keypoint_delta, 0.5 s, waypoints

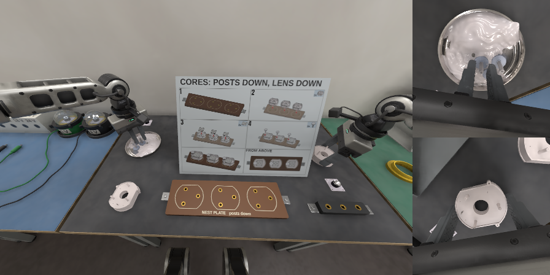R 418 387 295, -17 98 11, 53 0 85, 75. L -258 386 371, 0 100 0, -73 0 -68, 19. Base. Head 0 46. Camera 1218, 0 72 70, 100 0 0

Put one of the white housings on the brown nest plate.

R553426451472483500436493496 L503453472561498490547490502 E499498
